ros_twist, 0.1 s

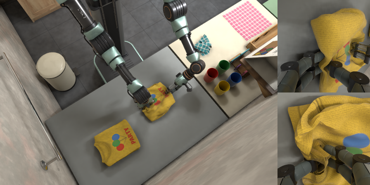R 574 -99 24, 0 17 -99, 0 99 17, 0, tips 0 -6 143, 12 8 145, -12 8 145. L 576 51 35, 0 -68 -73, 0 -73 68, 0, tips 0 8 147, 12 -6 148, -12 -6 149. Base. Camera 833 -321 1197, -28 18 -94, 52 86 1

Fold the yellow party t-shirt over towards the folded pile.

right_twist: {linear: {x: -0.001, y: -0.005, z: 0.043}, angular: {x: 0.04, y: 0.00, z: 0.00}}
right_gripper: {position: 0.000}
right_thumb: {thumb_x: 0.000, thumb_y: 0.010, thumb_z: 0.003}
right_index: {index_x: 0.000, index_y: 0.000, index_z: 0.000}
right_middle: {middle_x: 0.000, middle_y: 0.000, middle_z: 0.000}
left_twist: {linear: {x: -0.005, y: -0.007, z: 0.037}, angular: {x: 0.00, y: 0.00, z: 0.00}}
left_gripper: {position: 0.000}
left_thumb: {thumb_x: 0.000, thumb_y: 0.000, thumb_z: 0.000}
left_index: {index_x: 0.000, index_y: 0.000, index_z: 0.000}
left_middle: {middle_x: 0.000, middle_y: 0.000, middle_z: 0.000}
cmd_vel: {linear: {x: 0.000, y: 0.000}, angular: {z: 0.00}}
